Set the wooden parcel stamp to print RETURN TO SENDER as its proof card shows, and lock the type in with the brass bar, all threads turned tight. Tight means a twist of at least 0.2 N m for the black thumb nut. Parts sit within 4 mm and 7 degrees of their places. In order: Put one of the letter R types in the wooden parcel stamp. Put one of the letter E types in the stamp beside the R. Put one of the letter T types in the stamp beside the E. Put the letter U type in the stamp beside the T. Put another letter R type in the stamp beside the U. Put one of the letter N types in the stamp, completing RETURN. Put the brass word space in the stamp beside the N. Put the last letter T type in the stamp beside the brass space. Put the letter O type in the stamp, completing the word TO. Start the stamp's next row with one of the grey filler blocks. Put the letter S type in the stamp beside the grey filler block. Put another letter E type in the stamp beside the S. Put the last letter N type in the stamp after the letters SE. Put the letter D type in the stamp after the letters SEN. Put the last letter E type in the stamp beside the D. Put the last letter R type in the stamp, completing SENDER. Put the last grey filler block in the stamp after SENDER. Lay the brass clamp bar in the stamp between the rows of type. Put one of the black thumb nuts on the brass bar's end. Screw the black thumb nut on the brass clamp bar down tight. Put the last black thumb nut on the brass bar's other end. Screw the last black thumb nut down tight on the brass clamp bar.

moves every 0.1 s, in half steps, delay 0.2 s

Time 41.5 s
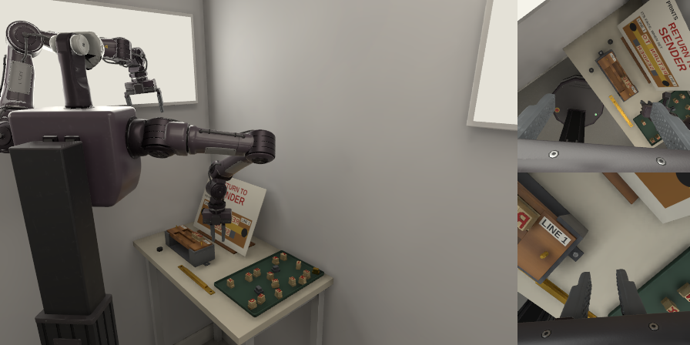C516 R462661550500600501600500494028e502553500 L388538590509599512599490503110e321474521

R594562410500566498500
R578556424500554500500
R551536451500534500500
R525516475500516498500
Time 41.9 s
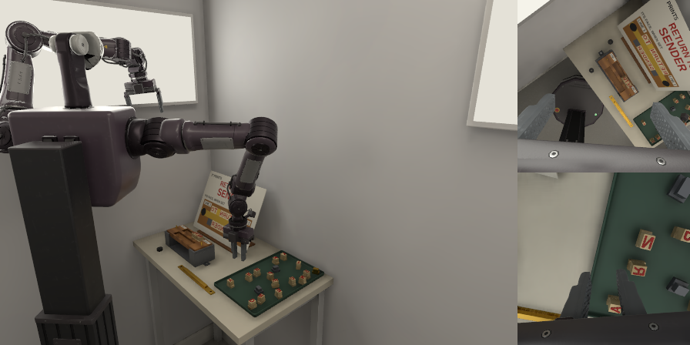C516 R484672529500600500583500445028e502544486 L387538591509599512599490503110e321474521

R504504491500506498500
hold
hold
R499498498
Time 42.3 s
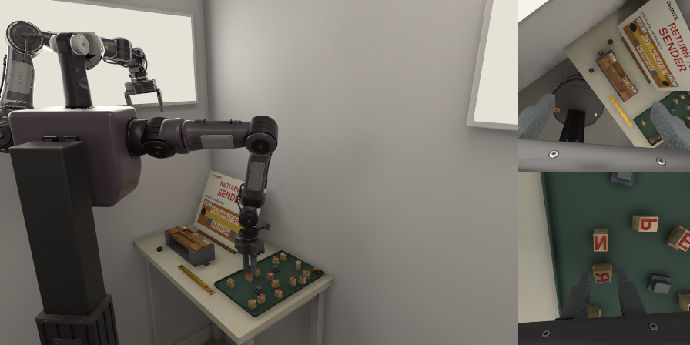C516 R491677523500600500573500431028e502543485 L388538591509599512599490503110e321474521

R498504500
R498514501
R498520501
R498520500
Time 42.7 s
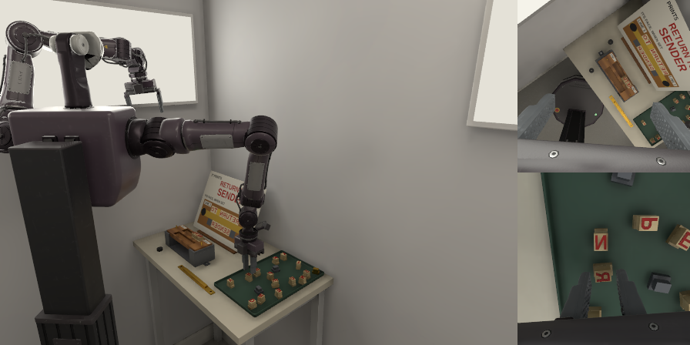C516 R491678523500600500573500431028e502543485 L388538591509599512599490503110e321474521

R498518500
R497512497
R497506497500500500486
hold
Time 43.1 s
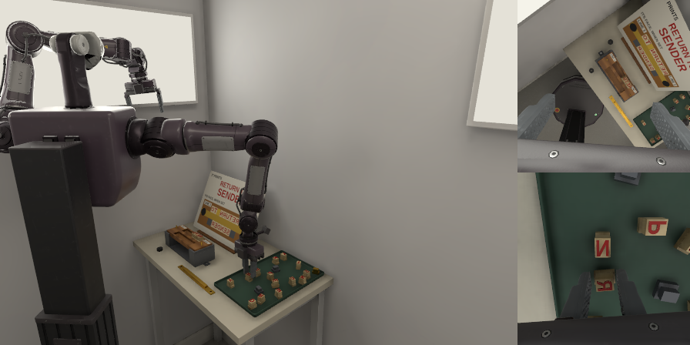C516 R491682523500600500573500431028e502546488 L388538591509599512599490503110e321474521

hold
R499498498
hold
R499498498502500500491
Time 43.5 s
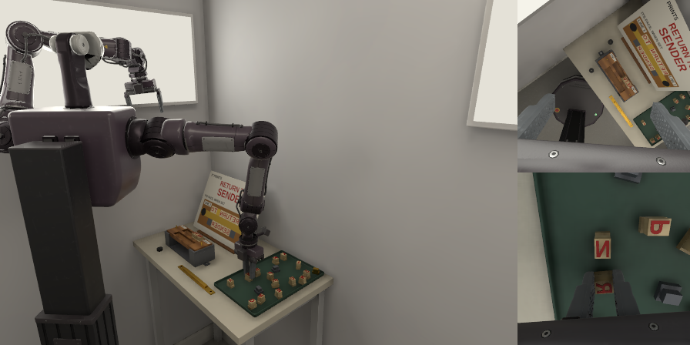C516 R491683523500600500573500431020e502547489 L388538591509599512599490503110e321474521

R499492498
R499480498
R495456505500498500500
R485426511500494500500e495466460
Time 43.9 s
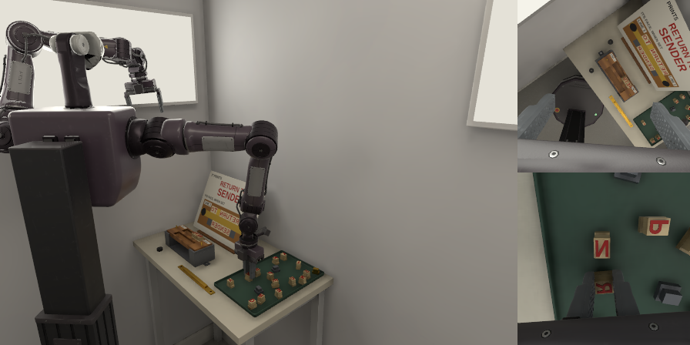C516 R491683523500600500573500431019e502547488 L388538591509599512599490503110e321474521

R464410528498480500500e495472464
R437408555498460500500e498492485
R418424575498446500500
R407456584500442500500
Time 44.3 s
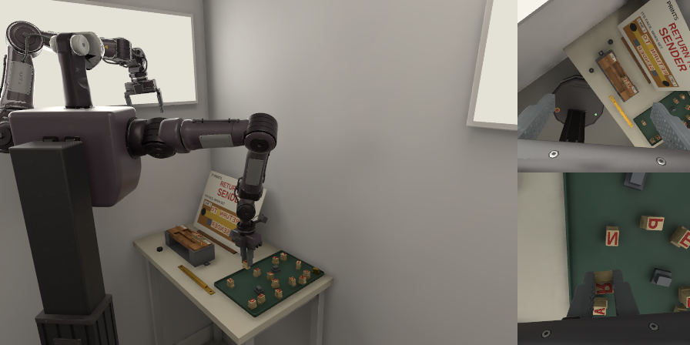C516 R486666528500600500580500440019e501540481 L388538590509599512599490503110e321474521

R404480588500440500500
R404494588500438500500
R404498588500438500500
R403498585500440500500
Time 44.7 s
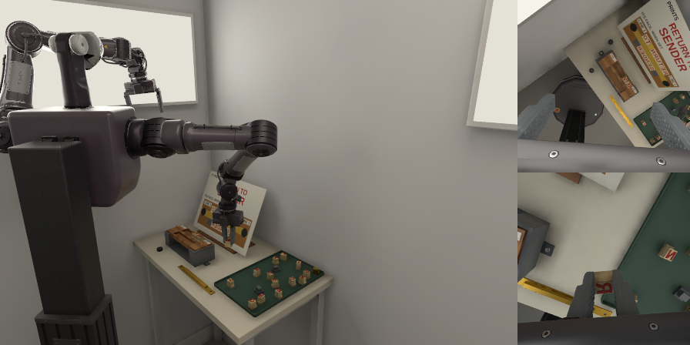C516 R468657544500600500597500475019e502548492 L387538591509599512599490503110e321474521

R403498583500440500500
R403498583500438500500e449540617
R405498584500440500500
R410498581502444500500e433516603
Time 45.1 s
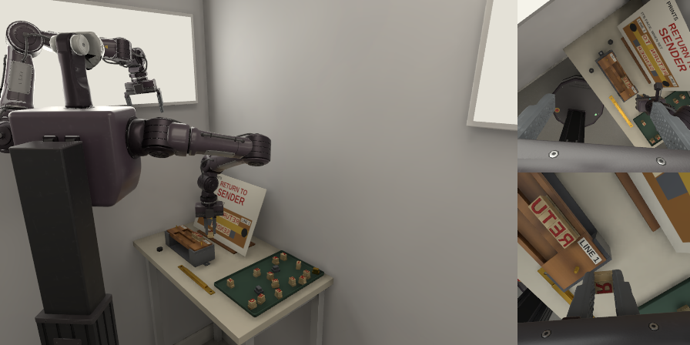C516 R447657564500600500597500523019e497561517 L388538591509599512599490503110e321474521

R427500564502454500500e440500584
R453500540502470499500
R477500517500486500500
R493498502500496500500
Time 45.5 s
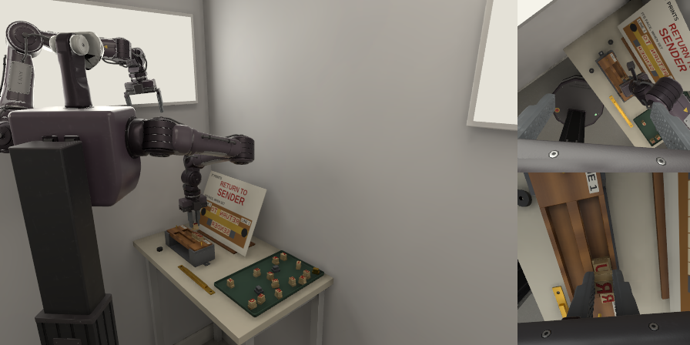C516 R427658582500600500578500563019e482564541 L387538591509599512599490503110e321474521

hold
hold
hold
R497514497
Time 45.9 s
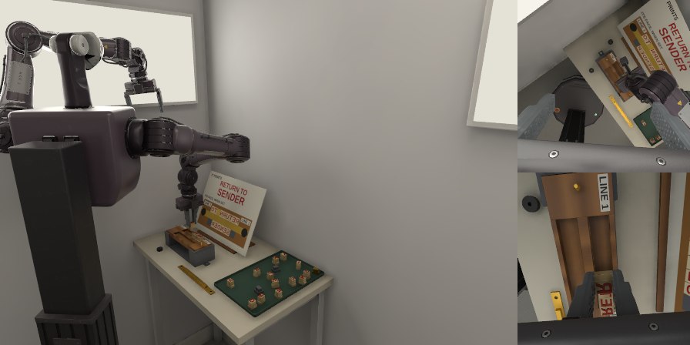C516 R426658584500600500575500566019e481565542 L388538590509599512599490503110e321474521

R497528497502500500500
R497532497
R499530496
R501524496
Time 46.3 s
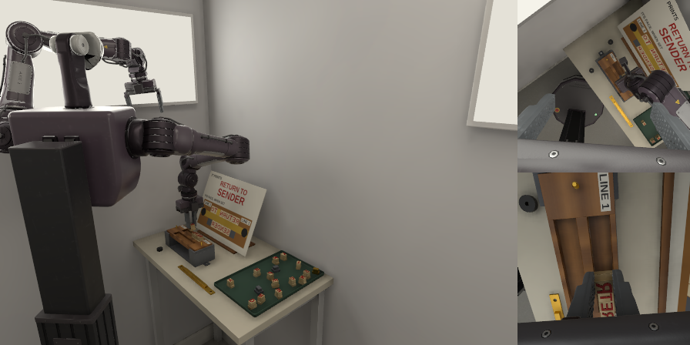C516 R426661584500600500575500566019e480566542 L387538591509599512599490503110e321474521

R501518496
R501512494
R503506495
R501502496
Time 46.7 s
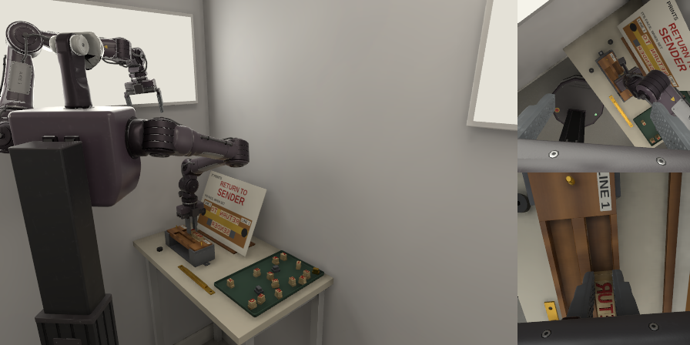C516 R426667583500600501575500566019e480568542 L388538591509599512599490503110e321474521

R500504498
hold
hold
hold
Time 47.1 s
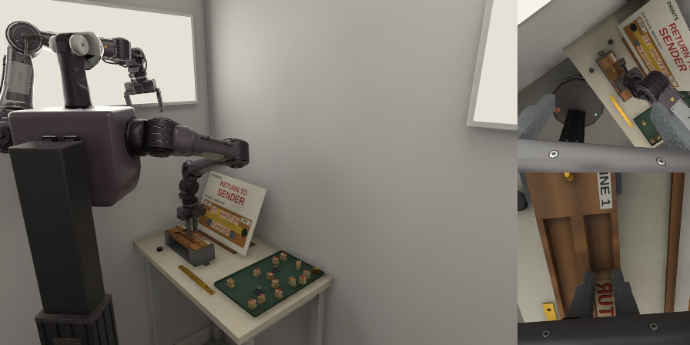C516 R426668583500600501575500566019e480569541 L387538591509599512599490503110e321474521

R500502498500500500510
R500502498500500500509
hold
hold
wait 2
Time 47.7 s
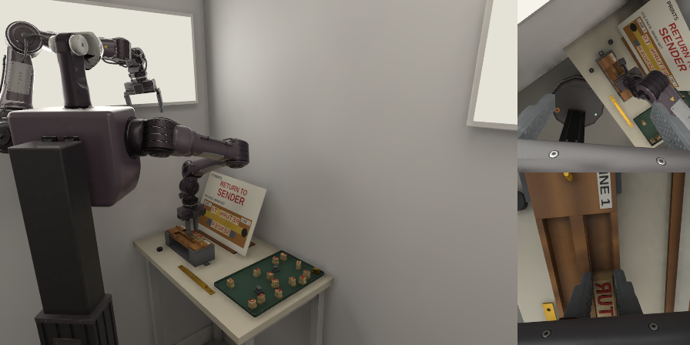C516 R427669583500600501575500566029e480569541 L388538591509599512599490503110e321474521

R497490497
R495478497
R501468494
R515462487
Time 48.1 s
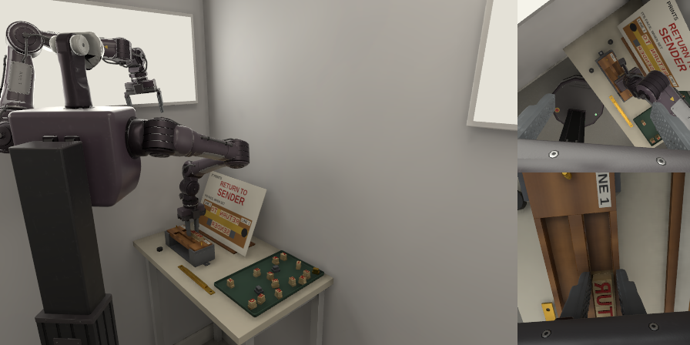C516 R427668583500600501575500566028e480568541 L388538591509599512599490503110e321474521

R539468468
R567484446
R589496431
R597498425
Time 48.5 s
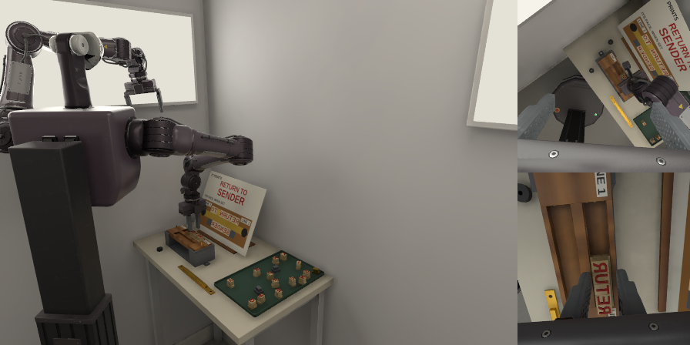C516 R431661580500600501575500566028e485565537 L387538591509599512599490503110e321474521

R597498423
R597498423498498500500
R597502423
R597504425
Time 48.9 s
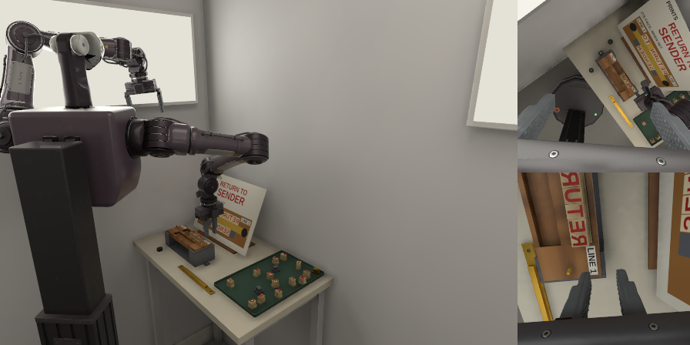C516 R455661562500600501575500566028e500556510 L388538590509599512599490503110e321474521

R599518423
R599538423
R597554425
R591560430
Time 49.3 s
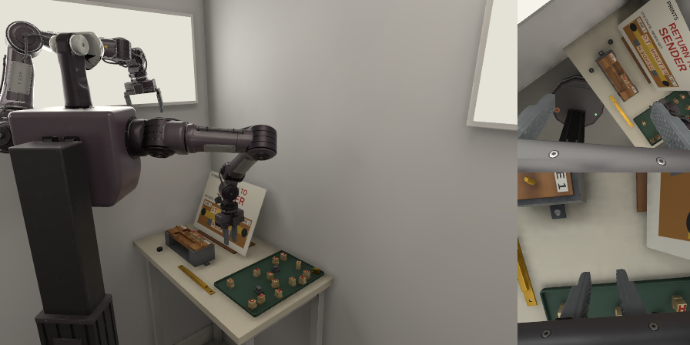C516 R474663547500600500575500567028e502549494 L387538591509599512599490503110e321474521

R574550442
R546530464
R521512482
R504502493
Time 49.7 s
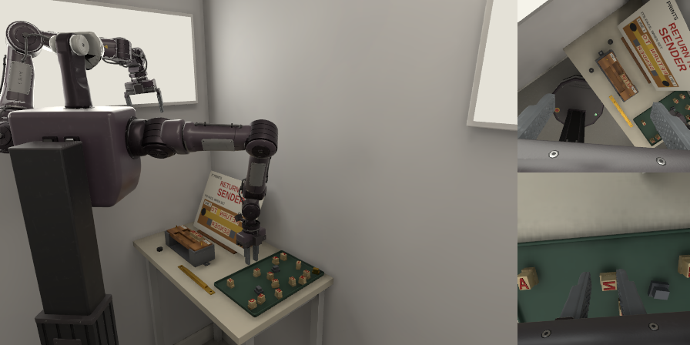C516 R494675532500600500575500567028e502546487 L388538591509599512599490503110e321474521

hold
hold
hold
R498506500
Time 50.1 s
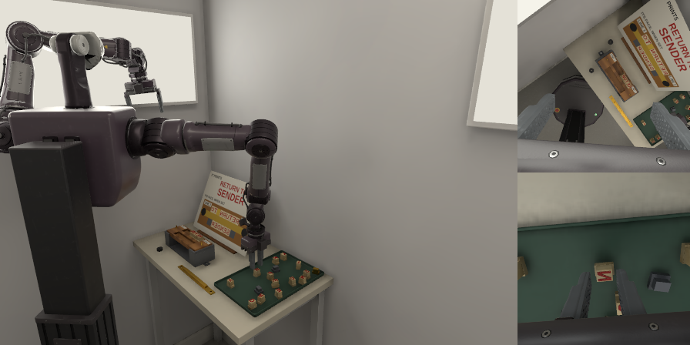C516 R497677530500600500575500567028e502546487 L387538591509599512599490503110e321474521

R498516501
R496522501
R496522499
R499516498
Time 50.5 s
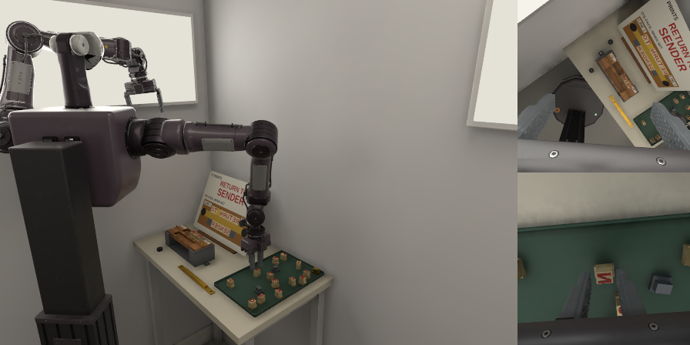C516 R497679530500600500575500566028e502547488 L388538591509599512599490503110e321474521

R498508500500498498486
R499502498
R499500498500500500500
hold
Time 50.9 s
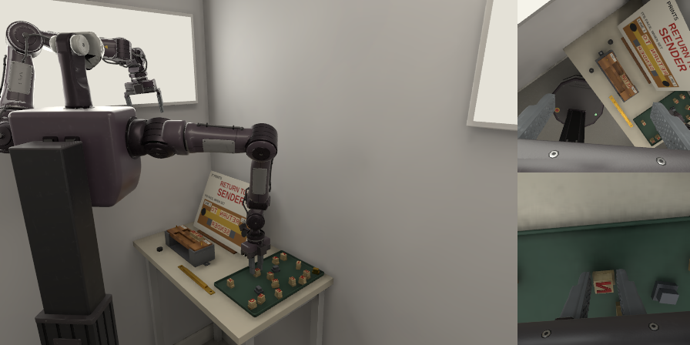C516 R497683531500600500574500567028e502549491 L388538591509599512599490503110e321474521

hold
R498498500500500500491
R498496500
R498484500
R496468499
R486438505
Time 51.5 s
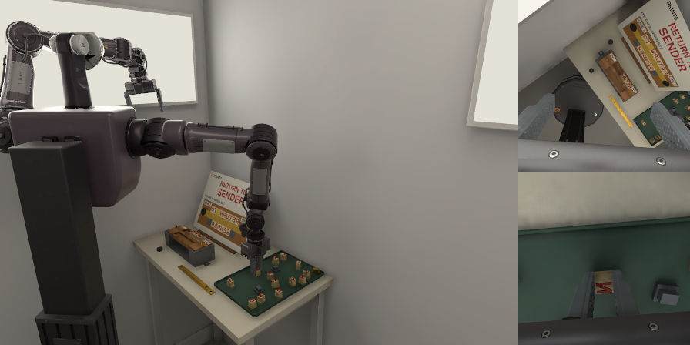C516 R497683531500600500574500567019e502549491 L388538591509599512599490503110e321474521

R471412516
R443404540e498484473
R415414561
R401444575
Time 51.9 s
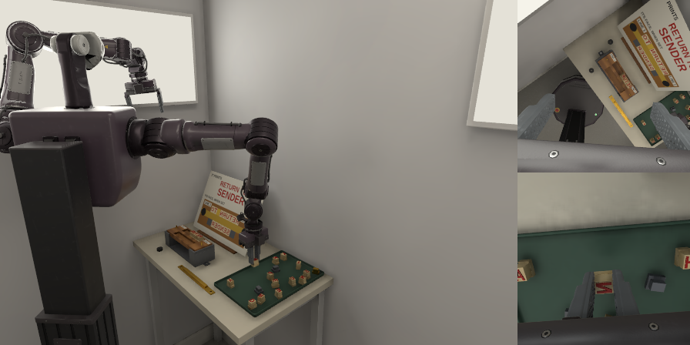C516 R494670533500600500574500567019e502543484 L388538591509599512599490503110e321474521

R395474577 L498500501
R392490580
R392496579e487544612
R393498577
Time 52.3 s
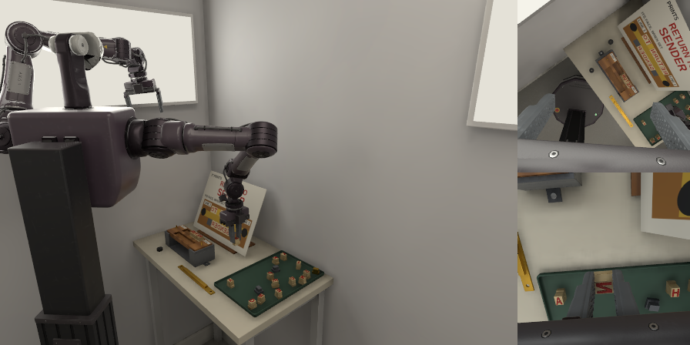C516 R471658550500600500574500567019e502551498 L387538591509599512599490503110e321474521

R392498579
R393498577
R395498577502502500500
R397500576e432526603
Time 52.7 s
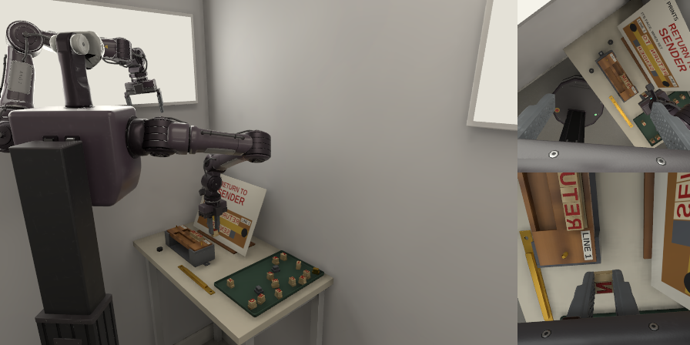C516 R450658566500600499574500567019e497558518 L388538591509599512599490503110e321473521

R403500569e427510597
R430498549e442496570
R461500525e464496538
R484500508
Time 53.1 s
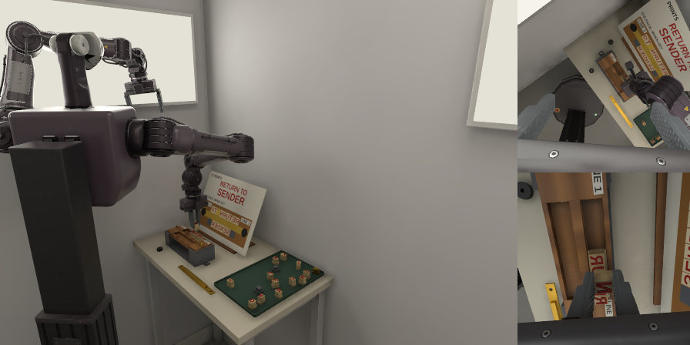C516 R428658583500600500575500566019e482564541 L387538591509599512599490503110e321474521

hold
hold
hold
R498512500
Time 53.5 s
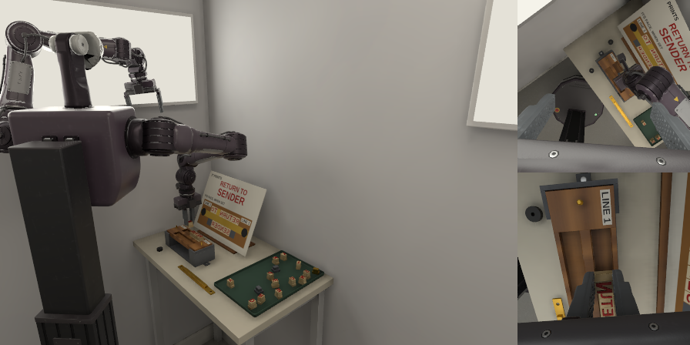C516 R423658587500600500575500566019e478563545 L387538591509599512599490503110e321474521

R498526500
R499532498
R499530496
R501524494
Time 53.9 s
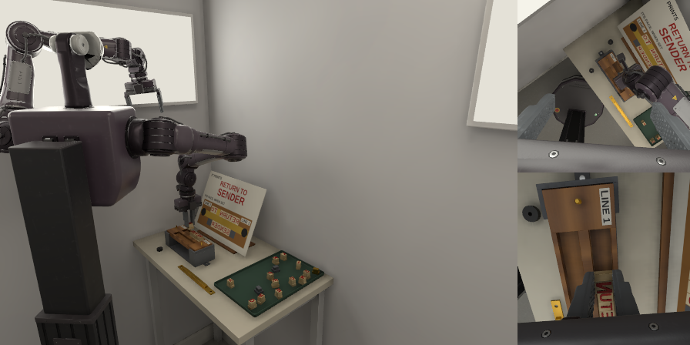C516 R423661587500600500575500566019e477564545 L387538591509599512599490503110e321474521

R501518494
R501510496
R503506497
R503504497
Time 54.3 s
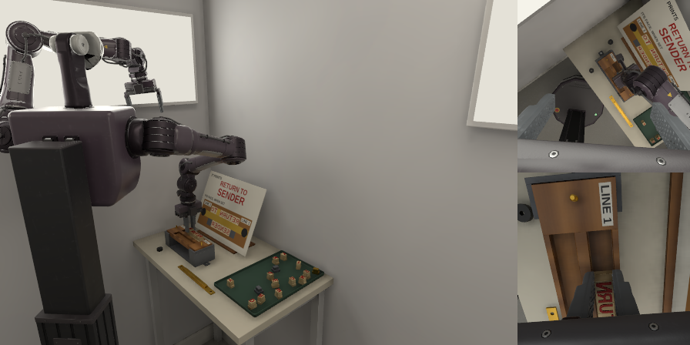C516 R423667586500600500575500566019e477567545 L388538591509599512599490503110e321474521

R502504499
hold
hold
hold
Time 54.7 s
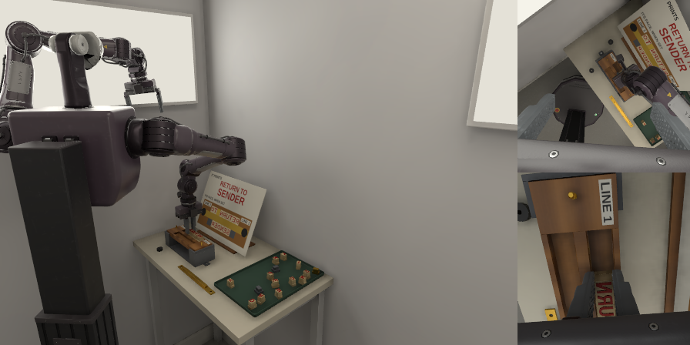C516 R424668586499600500575500566019e477567545 L387538591509599512599490503110e321474521

R500500498499500498510
R500500498499500498509
hold
hold
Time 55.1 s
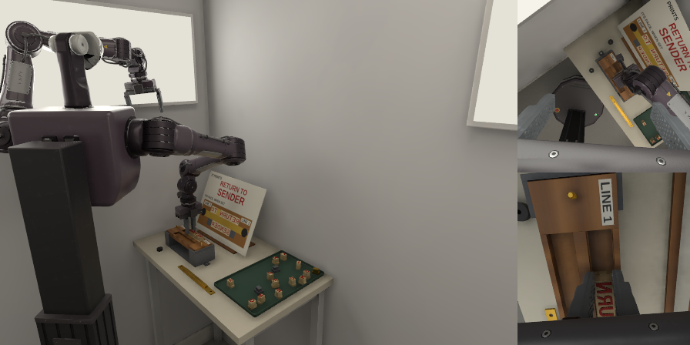C516 R424668586500600499575500566019e477567545 L387538591509599512599490503110e321474521

hold
hold
R497490497
R497478497502500500500
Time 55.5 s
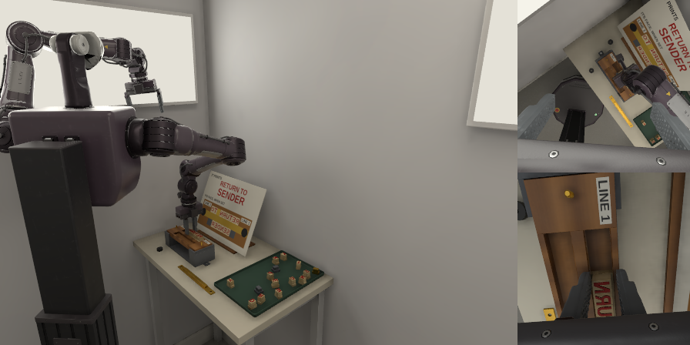C516 R424669586500600499575500566028e476568545 L388538591509599512599490503110e321474521

R505468495502502500500
R524464487502506500500
R556470475504514499500
R590486460509522496500
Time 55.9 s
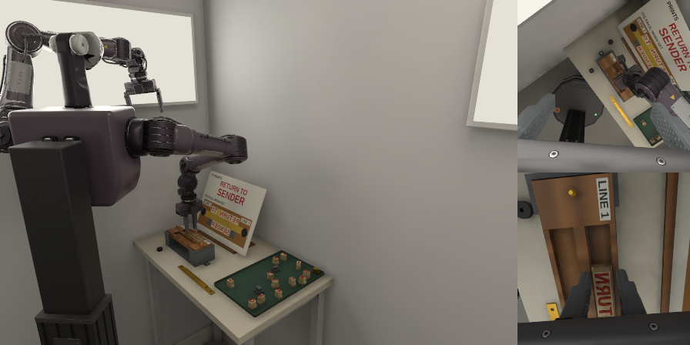C516 R426663585500600501576500565028e480565543 L387538591509599512599490503110e321474521

R611496449513528497500
R621498445513530497500
R621496445513530497500
R620498447513528497500
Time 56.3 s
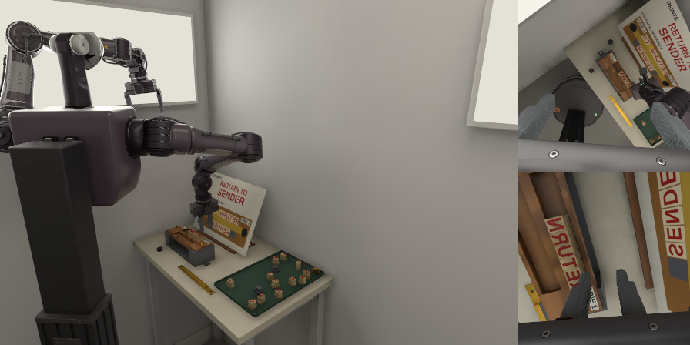C516 R446661576502600508586494550028e492561528 L388538591509599512599490503110e321474521

R620498447513528499500
R620496447515530499500
R620496447515530499500
R621498445514528501500
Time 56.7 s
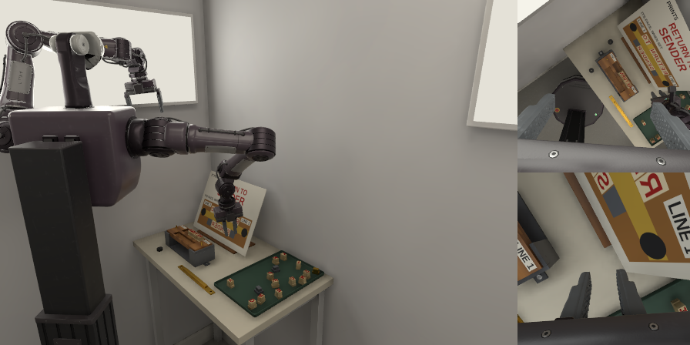C516 R474661565507598517595489529028e502553502 L387538591509599512599490503110e321474521

R622498446516530502500e494462422
R622496448516530502500e490472434
R620496449516528502500e489480446
R621500445516528504500e491484463
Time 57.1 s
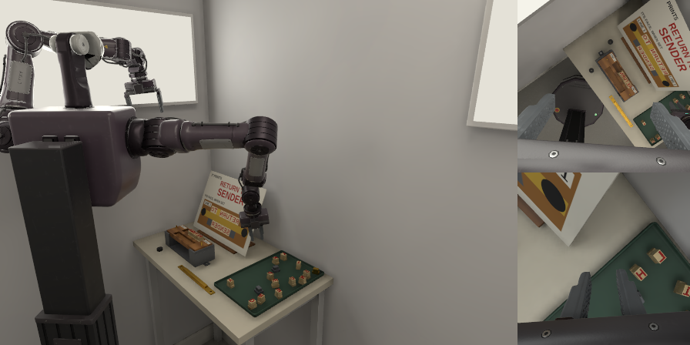C516 R502660553510596526599488505028e502543482 L388538591509599512599490503110e321474521

R620512447517528504500
R620532447517528504500
R618548449517526504500
R618560449515526506500
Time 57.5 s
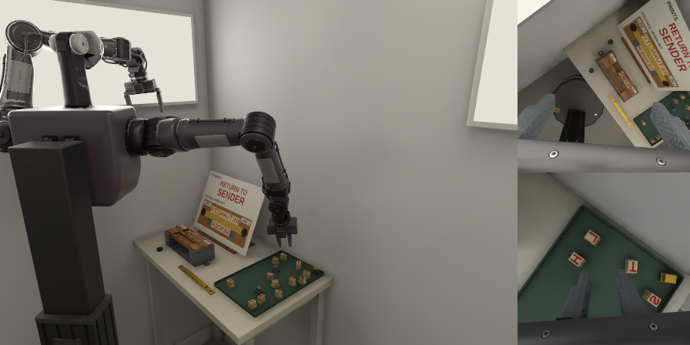C516 R529663541514593535598492482028e500539473 L387538591509599512599490503110e320473522

R595554457513522505500
R558532475510514502500
R524514487
R503502495502502499500
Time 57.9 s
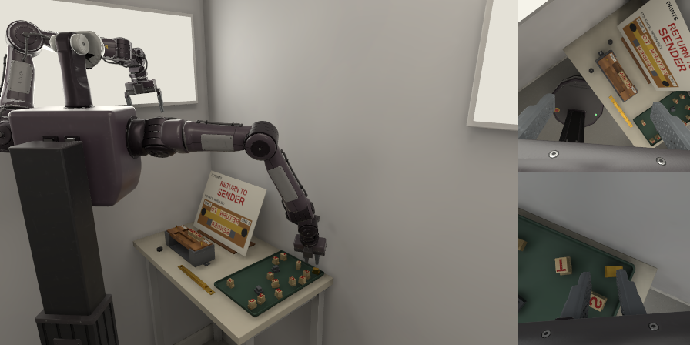C516 R553675532516589542594499465028e502546485 L388538591509599512599490503110e320473522

hold
hold
hold
R500510500500502500500
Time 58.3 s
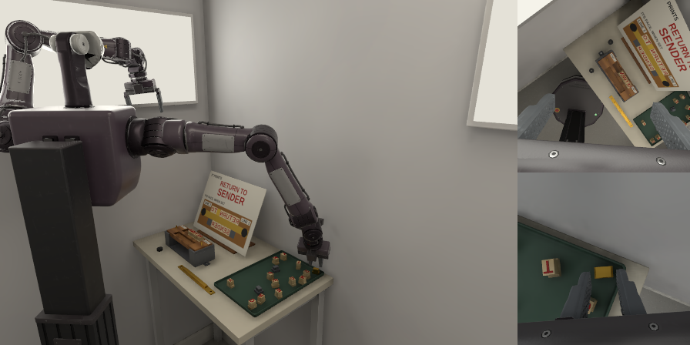C516 R554676531517589543593500463028e502549488 L387538591510599512599490503110e320473521

R498520501500502502500
R496522501
R496520501
R496514499
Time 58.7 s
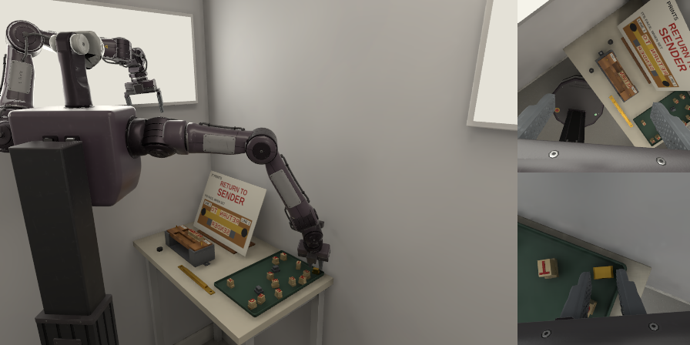C516 R554679531517589543593500462028e502551492 L388538591509599512599490503110e320473522

R497506497500500498486
R499502498
hold
hold
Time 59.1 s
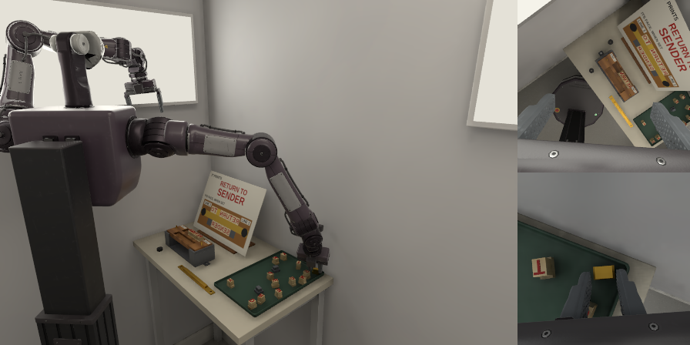C516 R554682531517589543593500462028e502555495 L387538591509599512599490503110e320473521

hold
R496496499500500500492
R496494499
R496484499
R497468497500502500500
